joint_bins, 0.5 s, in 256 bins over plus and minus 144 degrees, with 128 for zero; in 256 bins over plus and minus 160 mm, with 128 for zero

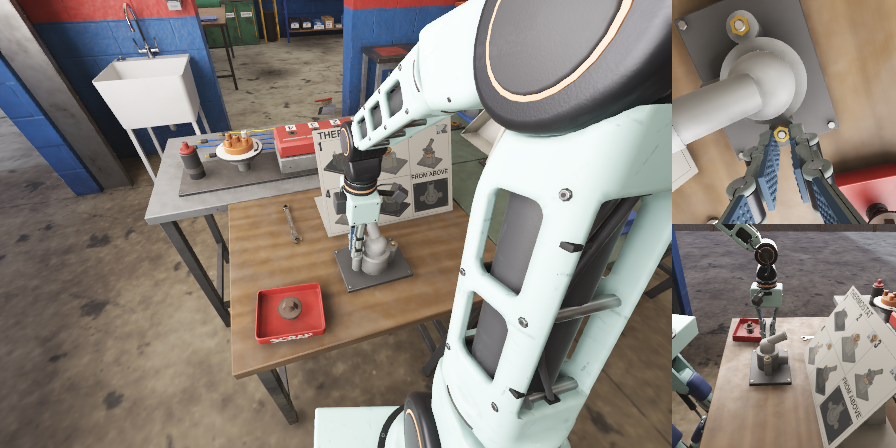R joints 2 13 15 117 -5 50 95, 423 78 958, -1 -1 -100, -98 -18 1, 12. Torso joints 321. Base. Camera 2 134 1460, 71 -1 -71, -2 -100 0

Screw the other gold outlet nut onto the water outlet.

122 128 120 127 130 128 172 41 128 128 128 128
